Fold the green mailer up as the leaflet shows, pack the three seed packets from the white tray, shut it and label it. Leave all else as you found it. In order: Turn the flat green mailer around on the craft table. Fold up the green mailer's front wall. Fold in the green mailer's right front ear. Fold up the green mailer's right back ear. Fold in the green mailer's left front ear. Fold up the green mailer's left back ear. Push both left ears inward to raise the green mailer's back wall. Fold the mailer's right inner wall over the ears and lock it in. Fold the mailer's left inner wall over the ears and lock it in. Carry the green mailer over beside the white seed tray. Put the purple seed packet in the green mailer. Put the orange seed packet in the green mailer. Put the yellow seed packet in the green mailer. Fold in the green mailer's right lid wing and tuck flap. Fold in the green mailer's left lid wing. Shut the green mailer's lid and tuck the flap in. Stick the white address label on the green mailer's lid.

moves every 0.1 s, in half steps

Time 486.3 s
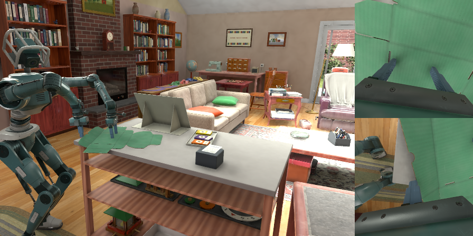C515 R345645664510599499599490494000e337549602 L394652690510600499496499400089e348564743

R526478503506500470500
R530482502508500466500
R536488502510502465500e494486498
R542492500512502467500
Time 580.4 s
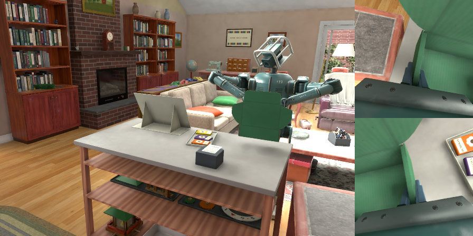C515 R607631658478585452409500543009e570553733 L656630630476584452410499543009e738555652

hold
hold
hold
hold
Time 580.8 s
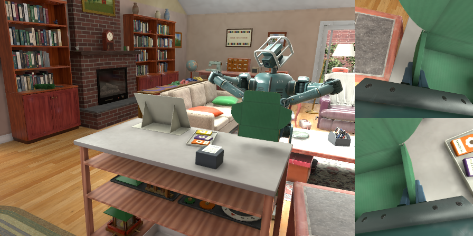C515 R606630658477585452410500543009e570553733 L656629630476584452410499544009e738555651

hold
B502500500
B511501501
B521503501
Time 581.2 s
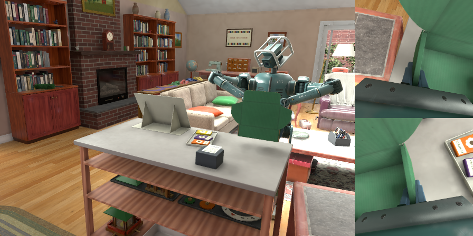C515 R606630658477585452410500543009e569553731 L655629629476584452410499544009e737555650

B525504502
B517503501
hold
hold
